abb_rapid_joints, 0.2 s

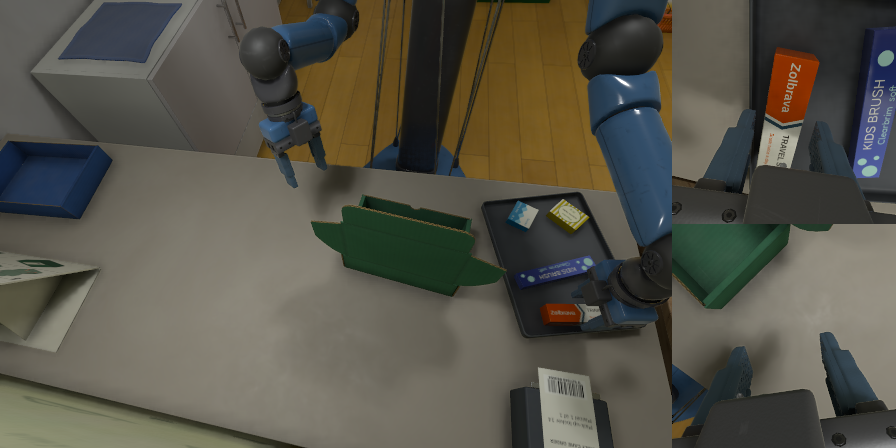R joints 5 3 116 15 -103 -54, 492 -196 171, 27 23 -93, 80 -60 9, 60. L joints 15 35 50 0 -85 -91, 611 355 53, 0 0 -100, -97 -23 0, 48. Torso joints 757. Base. Camera 877 20 719, -45 -20 -87, -26 96 -9
T_ROB_R: MoveAbsJ [5.1,3.0,115.5,15.0,-102.9,-53.6], vmax, fine, tool0;
T_ROB_R: g_MoveTo 60.3;
T_ROB_L: MoveAbsJ [14.6,34.7,49.6,-0.1,-84.6,-91.4], vmax, fine, tool0;
T_ROB_L: g_MoveTo 48.3;
Set_torso [757.2];
Set_base [0.0,0.0,0.0];

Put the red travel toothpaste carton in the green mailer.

T_ROB_L: MoveAbsJ [14.7,35.4,45.8,-0.1,-81.5,-91.5], vmax, fine, tool0;
T_ROB_L: g_MoveTo 44.3;
Set_base [0.0,0.1,0.0];
